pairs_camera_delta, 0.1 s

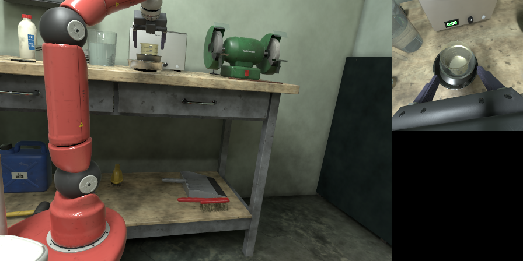R -178 -327 992, -18 58 80, 97 -2 23, 89. Camera 948, 9 -96 -25

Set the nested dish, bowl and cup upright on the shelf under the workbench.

position x=-9 y=+7 z=-23 rotation rx=-2.1 ry=-3.4 rz=-6.0 grip=-36
